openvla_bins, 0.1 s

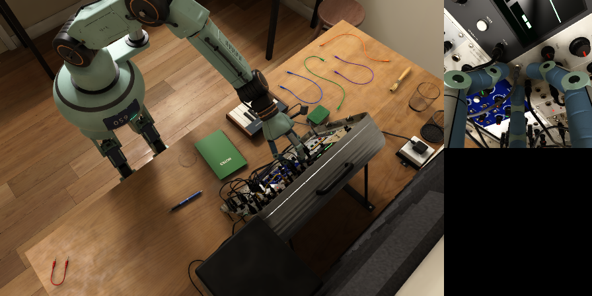R 222 30 998, 55 82 17, -53 50 -68, 23, tips 0 -20 147, 17 10 147, -17 9 147. Base. Camera 1099, -3 -50 -87

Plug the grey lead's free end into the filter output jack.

127 127 127 128 128 128 44 128 128 128 128 128 128 128 128 128 128 128 128
